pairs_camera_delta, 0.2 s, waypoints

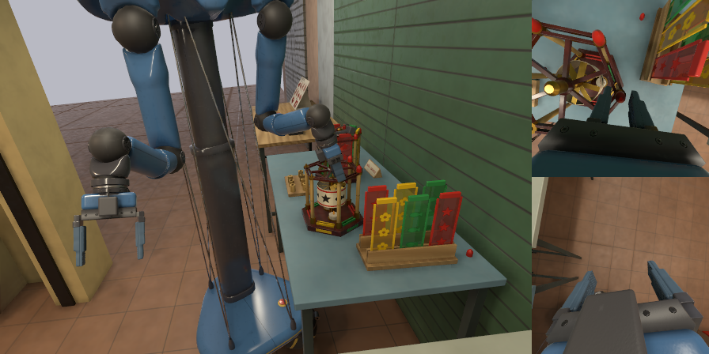R -305 156 584, 7 99 -11, -93 3 -37, 94. L 251 -7 1013, 39 83 41, 7 41 -91, 32. Base. Camera 1447, -9 -90 -42

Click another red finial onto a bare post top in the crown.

R: position x=+0 y=+0 z=+0 | L: position x=-9 y=-20 z=-10 rotation rx=+0.0 ry=+0.0 rz=+0.0 | base forward=+0 left=+0 turn_left=+0.0
